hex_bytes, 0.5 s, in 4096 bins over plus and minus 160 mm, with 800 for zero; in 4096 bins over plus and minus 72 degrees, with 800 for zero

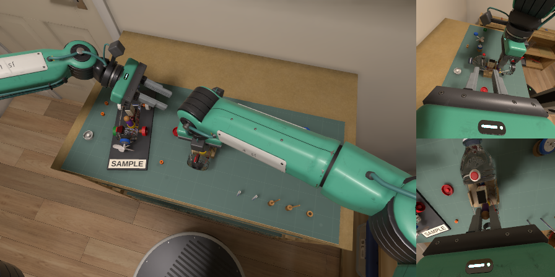R -31 614 228, -3 100 1, 97 3 -25, 16. L -128 524 325, 85 48 -22, -25 -1 -97, 30. Base. Camera 700, -2 93 38, 100 3 0

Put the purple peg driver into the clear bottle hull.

7FE80B827800800800FFF800800800800800800B9B800800800
